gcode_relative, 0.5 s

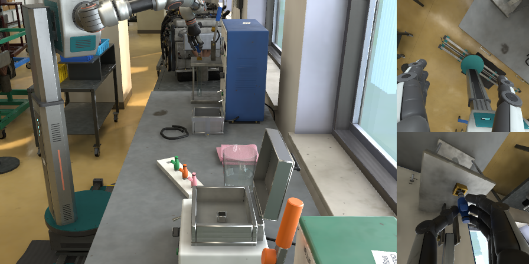R 738 -51 314, 38 9 -92, 1 99 10, 16, tips 0 -16 144, 23 14 146, 0 18 147, -23 14 146. L 434 214 515, 0 0 -100, 0 -100 0, 126, tips 0 76 145, 23 -74 147, 0 -74 147, -23 -74 147. Base. Camera -498 -2092 735, 48 80 -37, 86 -52 0

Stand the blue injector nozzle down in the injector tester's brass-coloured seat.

T1 G91 G1 X0.6 Y-0.5 Z-22.4 A0.0 B0.0 C0.0 S1.7
